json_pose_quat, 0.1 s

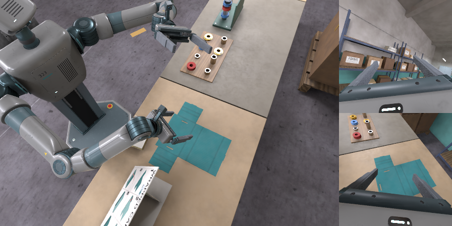R 724 173 1009, 18 64 -74, 96 -27 0, 128. L 678 290 1344, 87 -38 30, -48 -79 39, 128. Base. Camera 962 -132 1855, -33 34 -88, 77 64 -4
{"right": {"position": [0.724, 0.173, 1.009], "rotation": [0.217, -0.745, -0.562, -0.286], "gripper": 0.128}, "left": {"position": [0.678, 0.290, 1.344], "rotation": [0.325, 0.590, 0.004, 0.739], "gripper": 0.128}, "base": [0.000, 0.000, 0.000]}

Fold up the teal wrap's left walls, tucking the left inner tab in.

{"left": {"position": [0.656, 0.244, 1.346], "rotation": [0.411, 0.543, -0.083, 0.727]}}
